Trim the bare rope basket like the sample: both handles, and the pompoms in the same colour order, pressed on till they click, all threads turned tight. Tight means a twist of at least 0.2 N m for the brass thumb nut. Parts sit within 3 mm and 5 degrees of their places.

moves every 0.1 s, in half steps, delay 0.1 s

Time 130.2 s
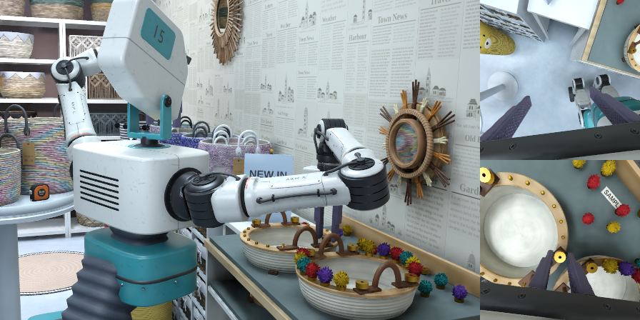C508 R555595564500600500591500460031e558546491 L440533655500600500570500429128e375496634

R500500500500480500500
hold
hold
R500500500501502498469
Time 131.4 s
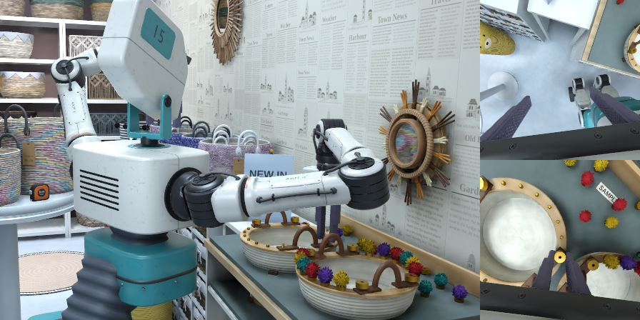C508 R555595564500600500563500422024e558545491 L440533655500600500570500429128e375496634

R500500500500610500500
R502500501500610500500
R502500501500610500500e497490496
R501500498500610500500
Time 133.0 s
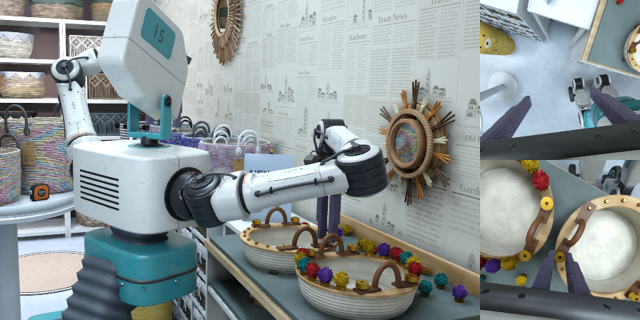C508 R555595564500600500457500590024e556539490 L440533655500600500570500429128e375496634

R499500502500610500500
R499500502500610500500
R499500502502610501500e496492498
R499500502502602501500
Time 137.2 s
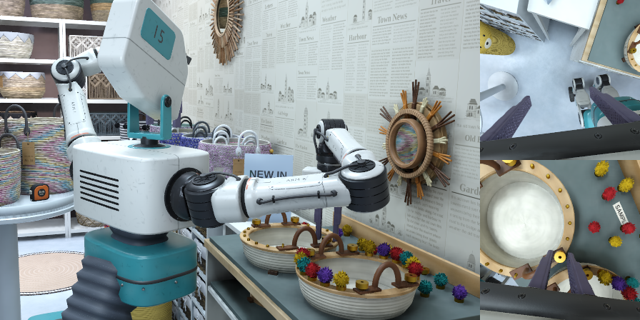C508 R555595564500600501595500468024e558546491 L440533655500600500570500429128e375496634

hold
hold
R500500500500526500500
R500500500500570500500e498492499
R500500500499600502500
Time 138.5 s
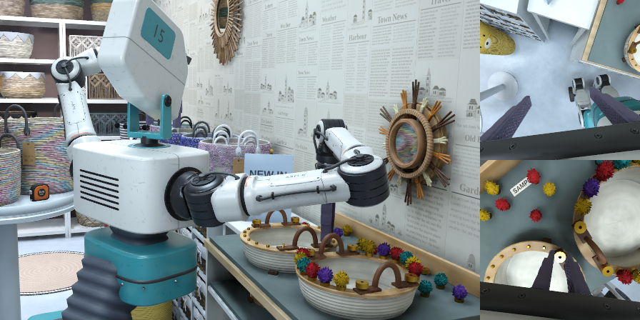C508 R555595564500600500445500417023e558543490 L440533656500600500570500429128e375496634

R500500500500610500500
R501500498500610500500
R499500497500610500500e497492496
R498500499500610500500
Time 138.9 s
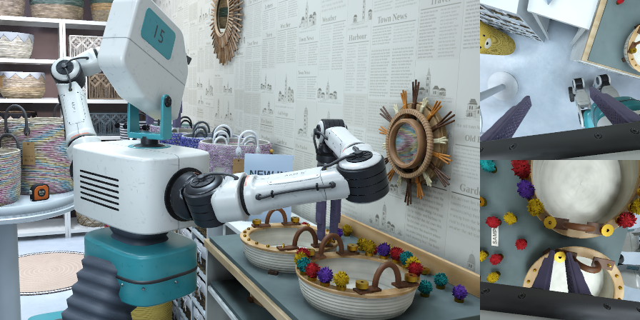C508 R555595564500600500401500486023e557541490 L440533656500600500570500429128e375496634

R500500500502610501500
R500500500502610501500e496492498
R500500500500610500500
R500500500499610502500
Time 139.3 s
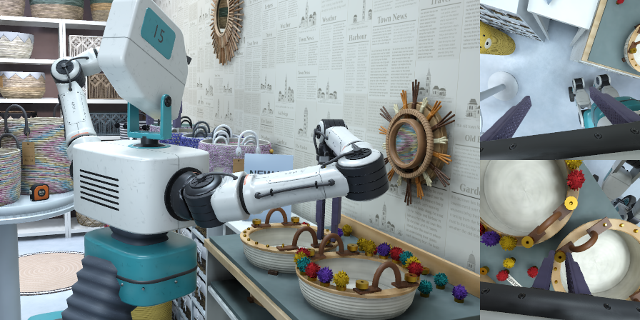C508 R555595564500600500424500565023e557540490 L440533655500600500570500429128e375496634

R500500500499610502500
R500500500500608500500e496488498
R499500502500608500500
R499500502500610500500
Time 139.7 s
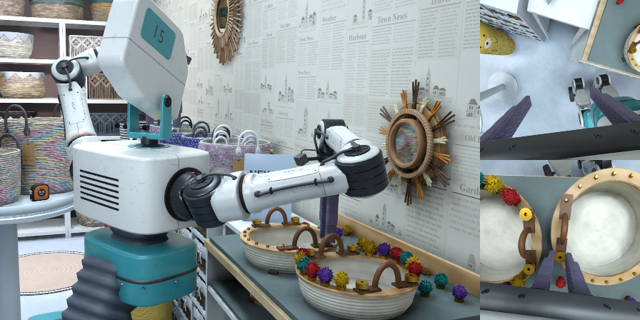C508 R555595564500600500497500600023e556538489 L440533655500600500570500429128e375496634

R499500502500610500500
R499500502500586500500e496490498
R499500502500540500500
hold
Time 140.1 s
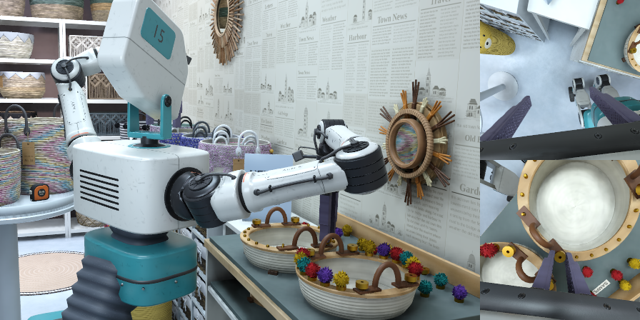C508 R555595564500600500562500578023e556537489 L440533655500600500570500429128e375496634

hold
R499500502500500500510
R499500502500500500507
R498500504
hold
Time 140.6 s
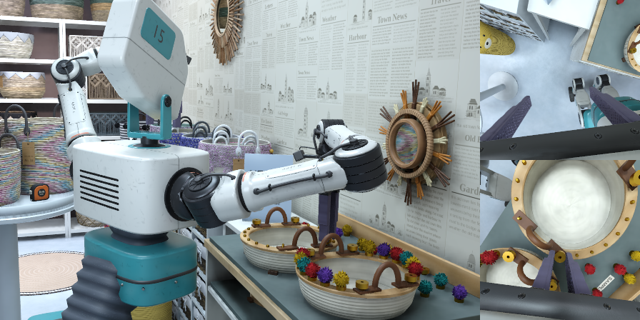C508 R555595564500600500563500578033e556537490 L440533655500600500570500429128e375496634

R500500500502492501500
R501500498502452501500
R500500500500410500500
R500500500498394499500
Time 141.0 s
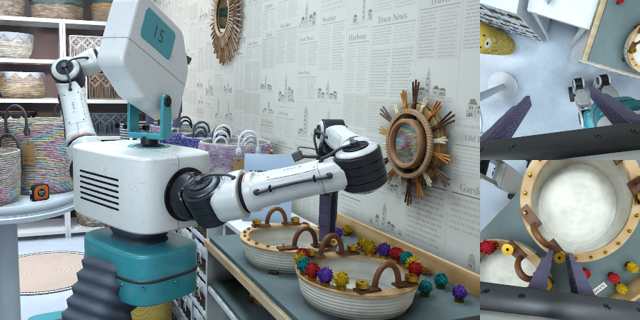C508 R555595564500600500532500595030e556538489 L440533655500600500570500429128e375496634

R500498500500392500500e502504501
R501490498500390500500
R501484498501390498500
R500482500500390500500
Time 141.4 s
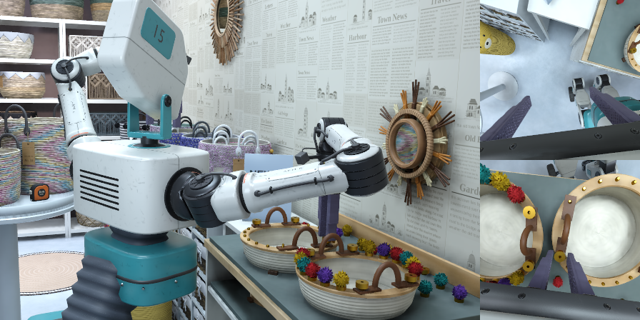C508 R555593564500600500451500587030e556539490 L440533655500600500570500429128e375496634

R500482500500390500500e500498504
R500490500500390500500e500498500
R501498498500390500500e502506501
R500500500500390500500
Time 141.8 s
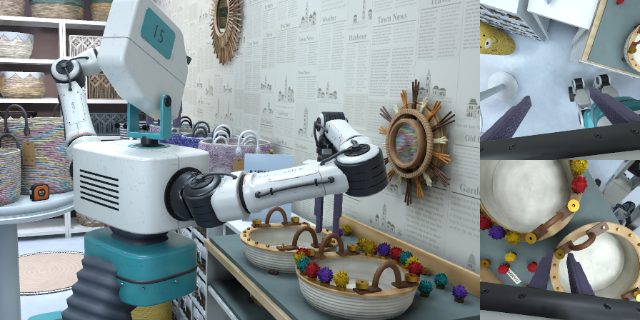C508 R555591564500600500402500521030e557540490 L440533655500600500570500429128e375496634

R500500500500390500500
R500500500500390500500e502504501
R500500500500392500500
R500500500500390500500
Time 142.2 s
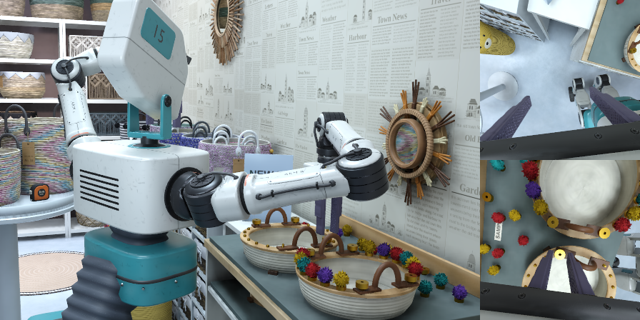C508 R555590564500600500419500441030e557541491 L440533655500600500570500429128e375495634

R500502500500390500500
R500508500500390500500e501506498
R500516500500390500500
R500518500500390500500
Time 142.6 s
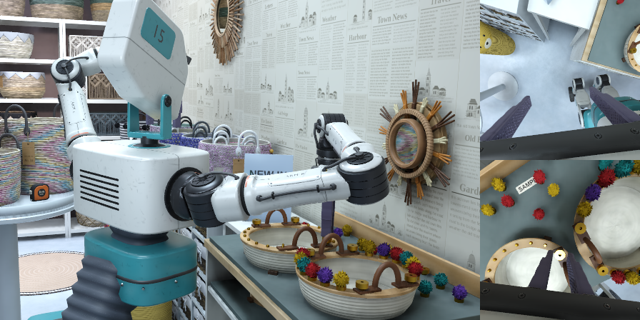C508 R555592564500600500491500400030e558543491 L440533655500600500570500429128e375496634

R500518500500390500500
R500512500500392500500e501508498
R500504500500392500500e500502500
R500498500500390500500
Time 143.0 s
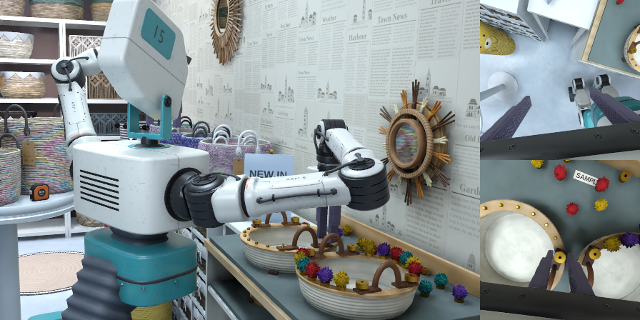C508 R555595564500600500568500426030e558546491 L440533655500600500570500429128e375496634

R500500500500398500500
R500500500501436498500
R500500500
R500500500500498500500
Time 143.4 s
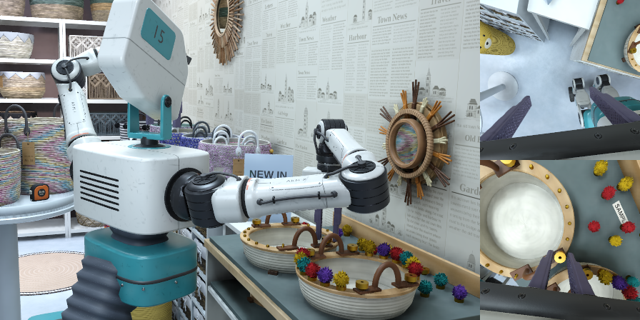C508 R555595564500600500595500468030e558547491 L440533655500600500570500429128e375496634

hold
R500500500500500500469
hold
hold
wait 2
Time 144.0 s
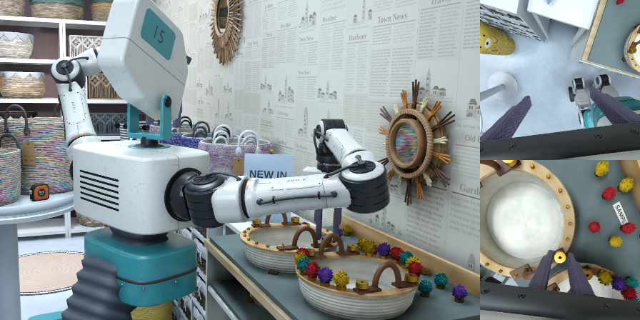C508 R555595564500600500595500468025e558547491 L440533655500600500570500429128e375496634

hold
R500500500500508500500
R500500500500548500500
R500500500500588500500e498490499
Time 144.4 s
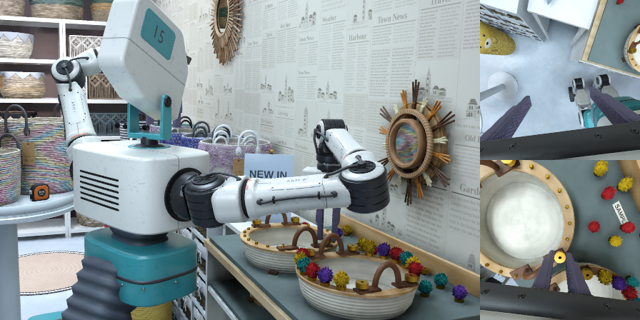C508 R555595564500600500592500461023e558547491 L440533655500600500570500429128e375496634

R500500500499606502500
R500500500499610502500
R500500500500610500500
R500500500500610500500e497490496
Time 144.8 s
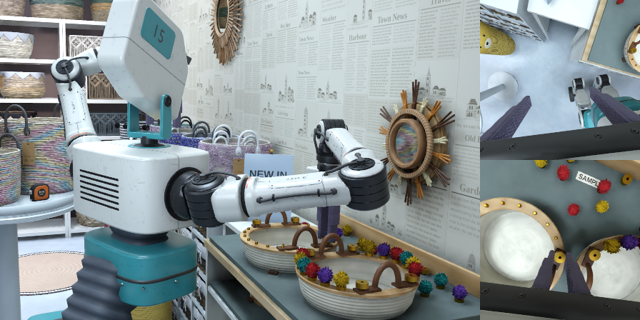C508 R555595564500600500535500406023e558546491 L440533655500600500570500429128e375496634

R500500500500610500500
R500500500500610500500
R500500500500610500500
R500500500500610500500e497492496
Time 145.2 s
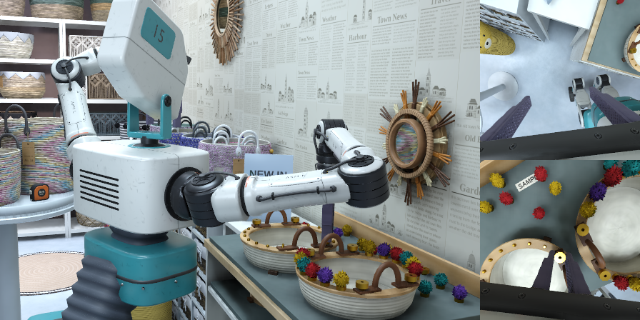C508 R555595564500600500454500411023e558544491 L440533655500600500570500429128e375496634

R500500500500610500500
R500500500500610500500
R500500500500610500500e497492496
R500500500500610500500
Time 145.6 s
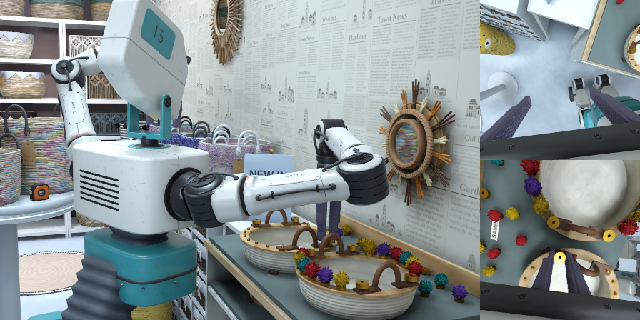C508 R555595564500600500403500476023e557542490 L440533655500600500570500429128e375496634

R500500500500608500500
R500500500500608500500
R500500500500610500500e497490496
R500500500500610500500
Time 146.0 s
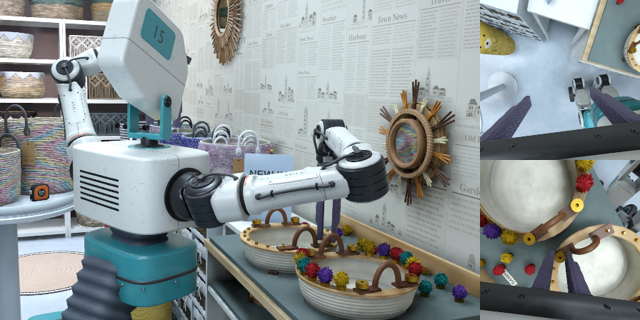C508 R555595564500600500417500556023e557541490 L440533655500600500570500429128e375496634

R500500500500610500500
R500500500500610500500e497492496
R500500500500610500500
R500500500500610500500
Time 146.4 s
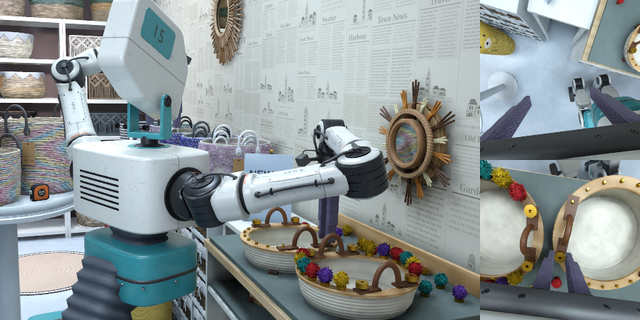C508 R555595564500600500487500599023e556539490 L440533655500600500570500429128e375496634

R500500500500610500500e496490498
R500500500500602500500
R500500500500564500500
hold
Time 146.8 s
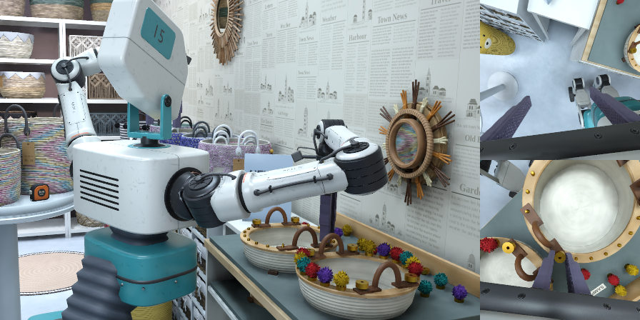C508 R555595564500600500560500580023e556538489 L440533655500600500570500429128e375496634

hold
R500500500500500500500
hold
R500500500500500500510
R500500500500500500507
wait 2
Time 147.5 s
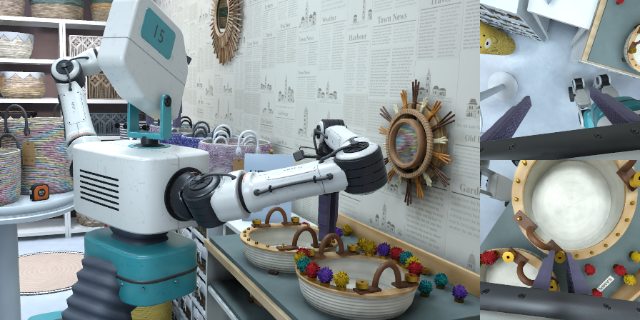C508 R555595564500600500563500578024e556538489 L440533655500600500570500429128e375496634

hold
hold
R500500500500492500500
R500500500500452500500
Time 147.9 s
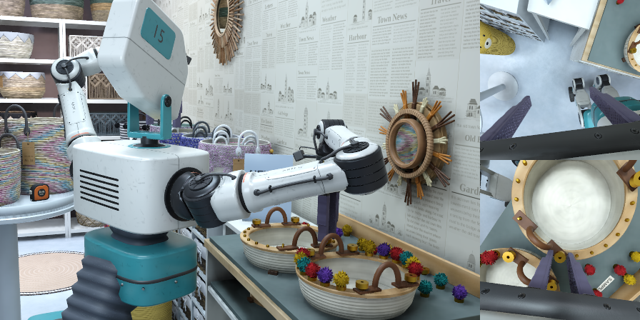C508 R555595564500600500561500579030e556538489 L440533655500600500570500429128e375496634

R500500500500412500500
R502500501500394500500e501504498
R502498501500390500500
R500490500500390500500
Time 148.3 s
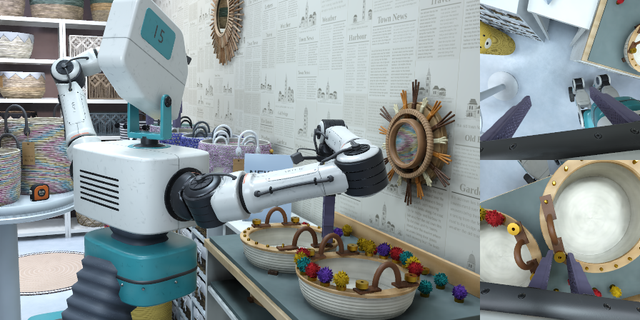C508 R555595564500600500490500600030e556539490 L440533655500600500570500429128e375496634

R500484500500390500500
R501480498500390500500e500498500
R500482500500392500500e500496500
R500490500500392500500e501502498
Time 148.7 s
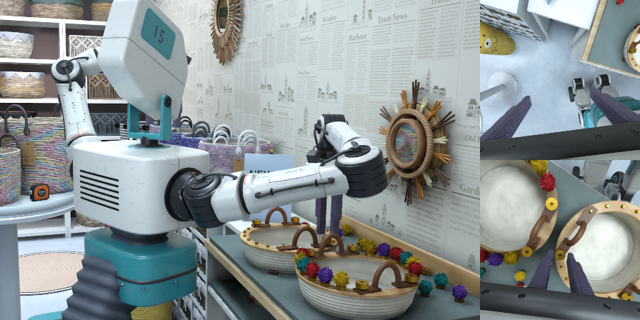C508 R555591564500600500419500559030e557539490 L440533655500600500570500429128e375496634

R500498500500390500500e503508499
R500500500500390500500
R500500500500390500500
R500500500500390500500
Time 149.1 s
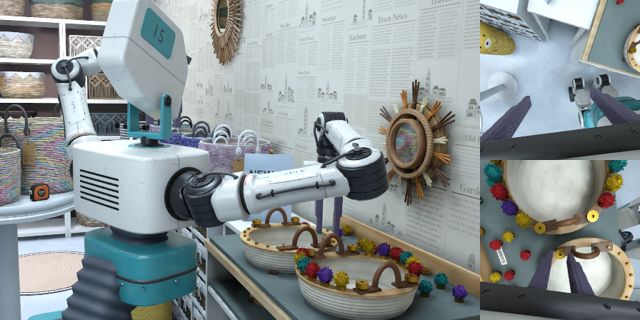C508 R555591564500600500402500479030e557541491 L440533655500600500570500429128e375495634

R500500500500390500500e501504498
R500500500500390500500
R500502500500390500500
R500508500500390500500
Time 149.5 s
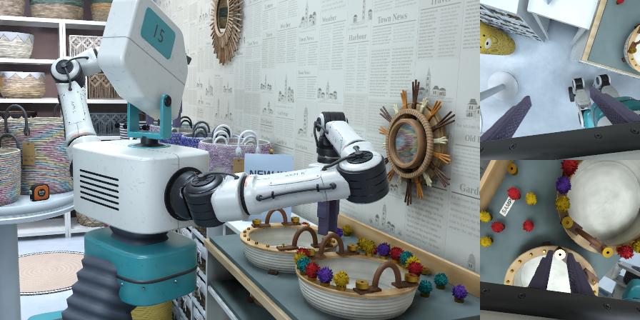C508 R555591564500600500451500413030e558543491 L440533655500600500570500429128e375495634

R500514500500390500500e501508498
R500518500500392500500e500506496
R500518500500392500500
R500512500500390500500
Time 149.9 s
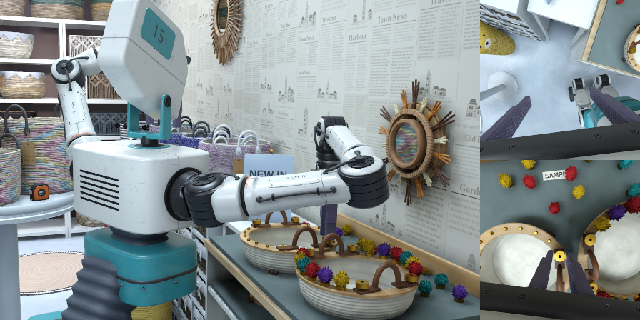C508 R555594564500600500532500405030e558545491 L440533655500600500570500429128e375496634

R500504500500390500500
R500500500500390500500
R500500500501398498500e500502500
R500500500501436498500
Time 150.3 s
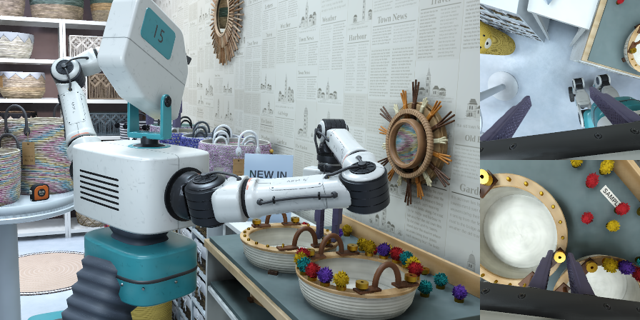C508 R555595564500600501591500459030e559547491 L440533655500600500570500429128e375496634

hold
hold
hold
R500500500500500500470
hold
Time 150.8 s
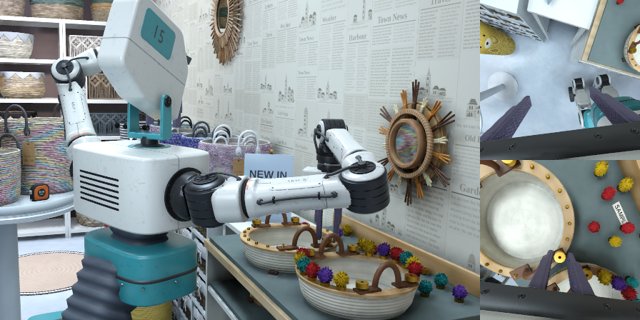C508 R555595564500600501595500468030e559547491 L440533655500600500570500429128e375496634

hold
hold
hold
hold
R501500498500526500500
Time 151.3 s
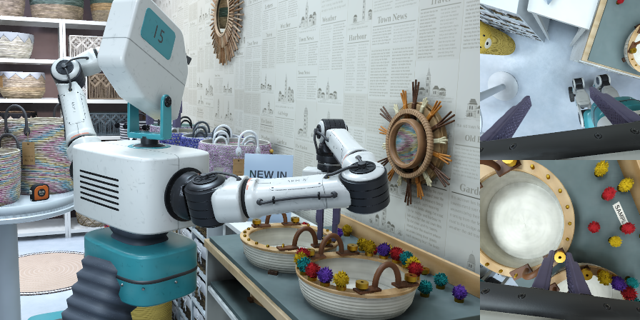C508 R555595564500600501595500468024e559547491 L440533655500600500570500429128e375496634

R501500498499570502500
R501500498499600502500e498492499
R500500500500610500500
R500500500500610500500
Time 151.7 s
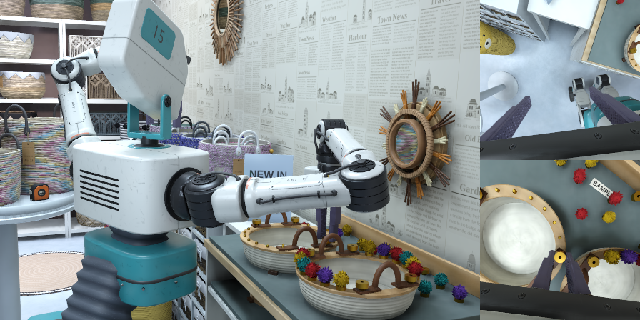C508 R555595564500600500554500416024e558546491 L440533656500600500570500429128e375496634

R500500500500610500500
R500500500499610502500e497490496
R500500500499610502500
R500500500500610500500
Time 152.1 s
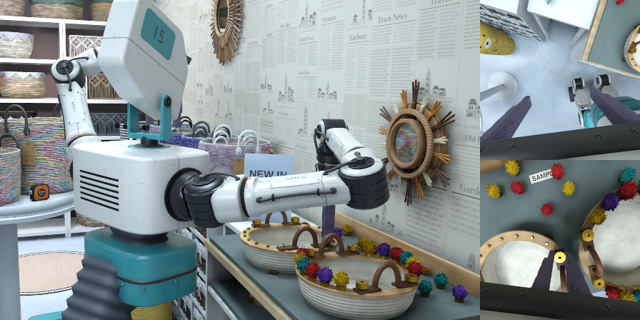C508 R555595564500600500473500404024e558545490 L440533655500600500570500429128e375496634

R500500500500610500500
R500500500500610500500e498492499
R500500500500610500500
R500500500500610500500
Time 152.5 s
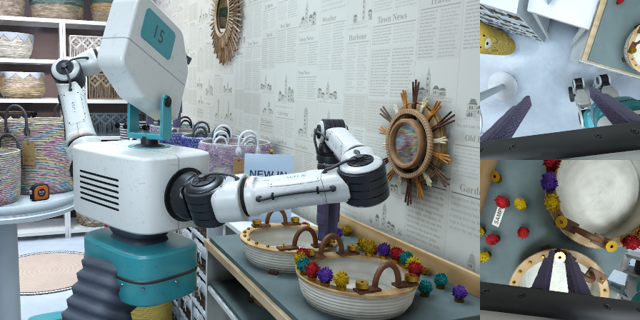C508 R555595564500600500410500456024e558544490 L440533655500600500570500429128e375496634

R500500500500608500500e497490501
R500500500500608500500
R500500500500610500500
R500500500499610502500
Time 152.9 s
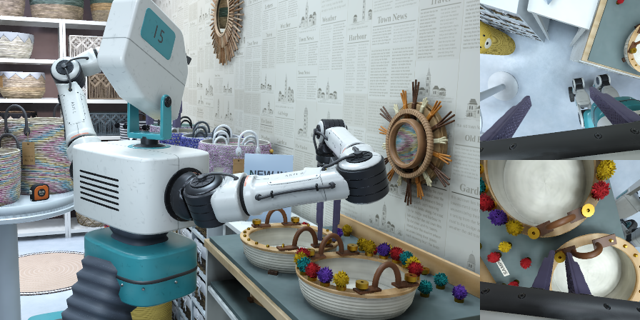C508 R555595564500600500407500537024e557542490 L440533655500600500570500429128e375496634

R500500500500610500500e497490496
R502500501500610500500
R502500501500610500500
R500500500500610500500
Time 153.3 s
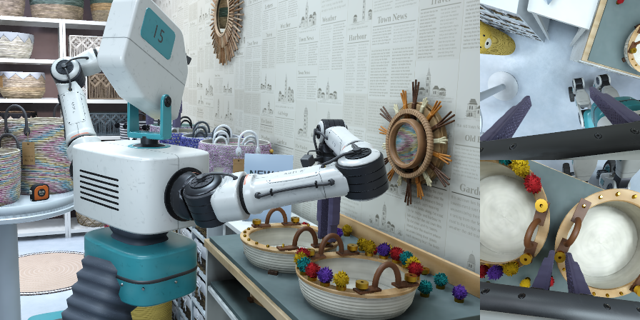C508 R555595564500600500466500594024e557541490 L440533655500600500570500429128e375496634

R500500500500610500500e496490494
R500500500500610500500
R500500500500610500500
R500500500500584500500
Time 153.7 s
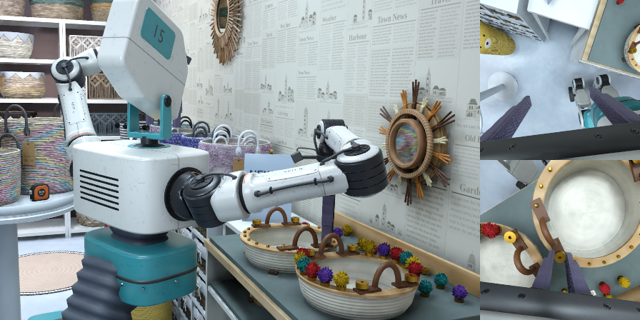C508 R555595564500600500548500588024e556539490 L440533655500600500570500429128e375496634

R500500500500540500500
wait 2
R501500498500500500510
R500500500500500500507
hold
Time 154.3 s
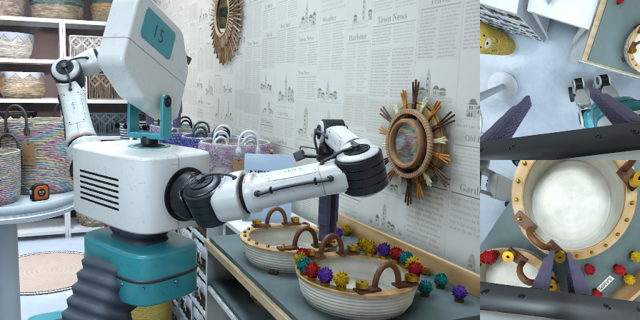C508 R555595564500600500563500578024e556539490 L440533656500600500570500429128e375496634

hold
R500500500500492500500
R500500500500452500500
R500500500500412500500e500502496
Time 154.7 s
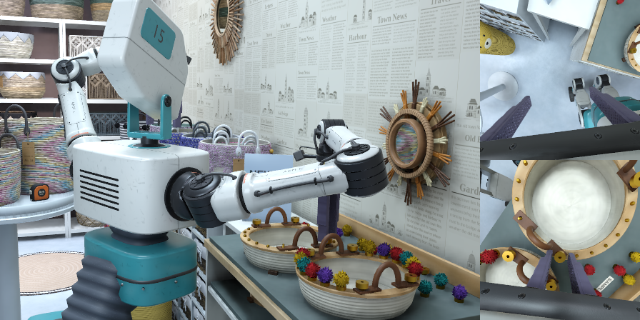C508 R555595564500600500557500582034e556539490 L440533655500600500570500429128e375496634

R500500500500394500500
R500498500501390498500
R500492500500390500500
R501484498500390500500e499496502
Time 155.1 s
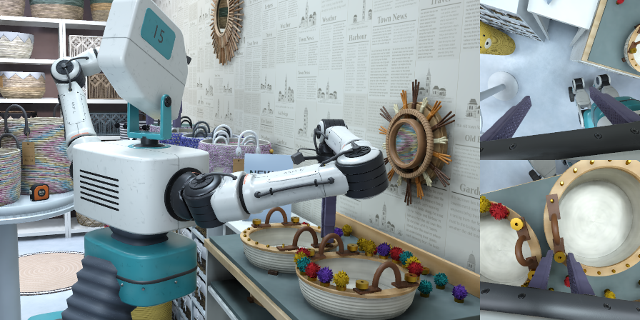C508 R555595564500600500480500598031e557541490 L440533655500600500570500429128e375496634

R500480500500390500500
R500482500500392500500
R500490500500392500500
R502498501500390500500
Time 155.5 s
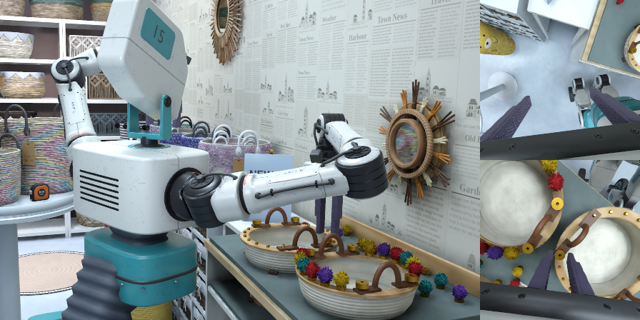C508 R555591564500600500414500551031e557541491 L440533655500600500570500429128e375496634

R500500500500390500500e502504501
R500500500500390500500
R500500500500390500500
R500502500500390500500
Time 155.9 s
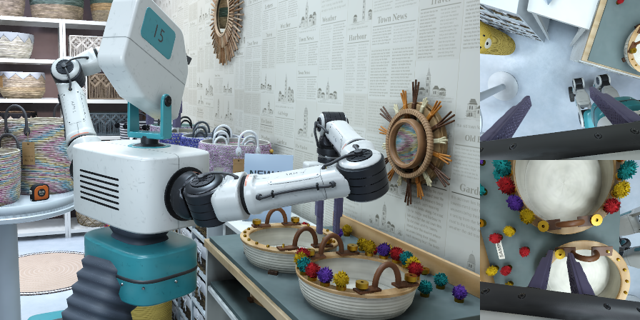C508 R555591564500600500405500469031e558542491 L440533655500600500570500429128e375495634

R500500500500390500500e500502500
R500500500500390500500
R500506500500390500500
R500516500500390500500
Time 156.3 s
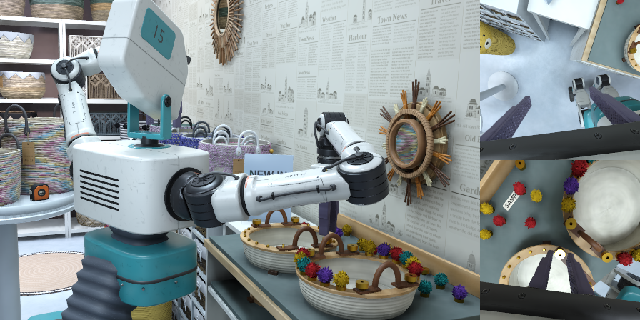C508 R555591564500600500460500408031e558544491 L440533655500600500570500429128e375496634

R500520500500392500500e502512496
R500518500500392500500e501508498
R500510500500390500500e501506498
R500504500500390500500
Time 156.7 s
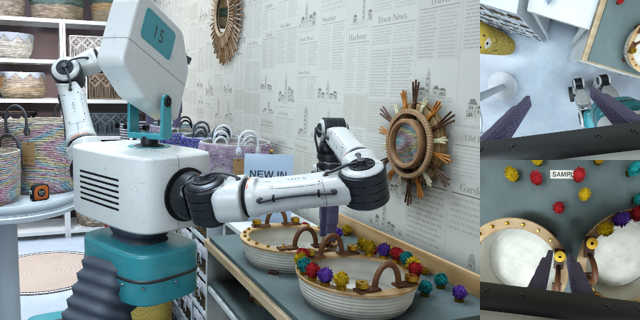C508 R555595564500600500542500409031e558546491 L440533655500600500570500429128e375496634

R500502500501390498500
R500500500501398498500
R501500498500438500500
R500500500500478500500
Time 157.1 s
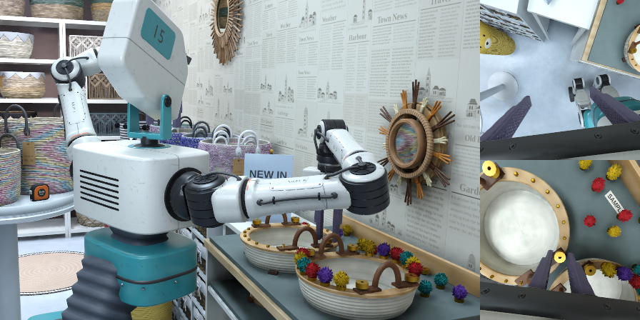C508 R555595564500600500593500464031e559548491 L440533655500600500570500429128e375496634

hold
hold
R500500500500502500469
hold
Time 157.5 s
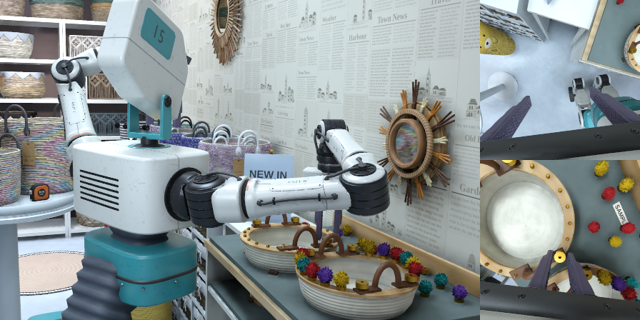C508 R555595564500600501595500468031e559548491 L440533655500600500570500429128e375496634

hold
hold
hold
hold
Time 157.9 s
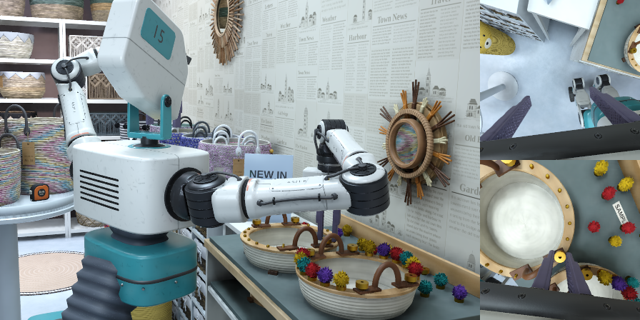C508 R555595564500600501595500467023e559548491 L440533655500600500570500429128e375496634

R500500500500508500500
R500500500500546500500
R500500500500588500500e498492499
R500500500500606500500
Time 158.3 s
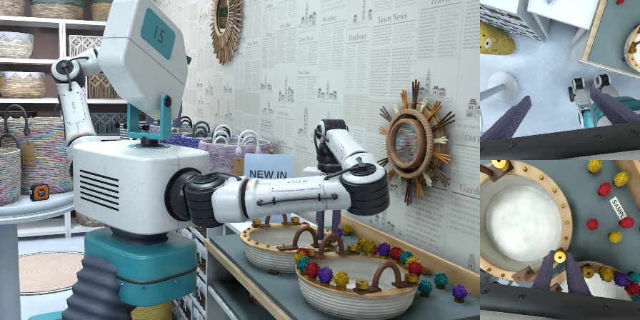C508 R555595564500600501584500445023e559547491 L440533655500600500570500429128e375496634

R500500500499610502500
R500500500499612502500e498490499
R500500500500612500500
R500500500500610500500
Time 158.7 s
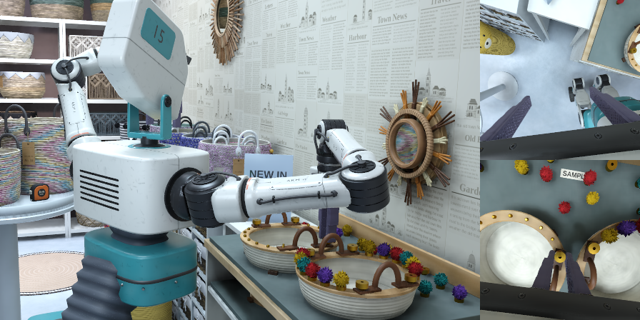C508 R555595564500600500514500401023e558546491 L440533655500600500570500429128e375495634

R500500500500610500500
R500500500500610500500e497490496
R501500498500610500500
R501500498500612500500
